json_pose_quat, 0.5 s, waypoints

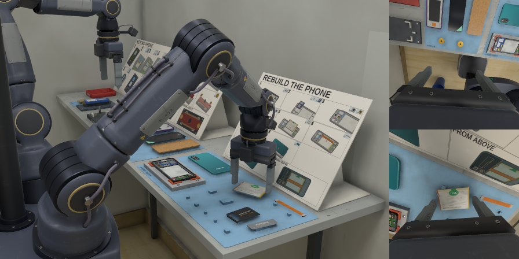R 536 -153 27, 0 0 -100, 40 -92 0, 89. L 355 345 241, 0 0 -100, 0 -100 0, 110. Base. Camera -146 -949 515, 51 80 -31, 85 -53 0
{"right": {"position": [0.536, -0.153, 0.027], "rotation": [0.000, -0.979, -0.205, -0.001], "gripper": 0.089}, "left": {"position": [0.355, 0.345, 0.241], "rotation": [0.000, 1.000, 0.000, -0.001], "gripper": 0.110}, "base": [0.000, 0.000, 0.000]}

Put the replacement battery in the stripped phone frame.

{"right": {"position": [0.536, -0.153, 0.020], "rotation": [0.000, -0.979, -0.206, -0.002], "gripper": 0.074}}
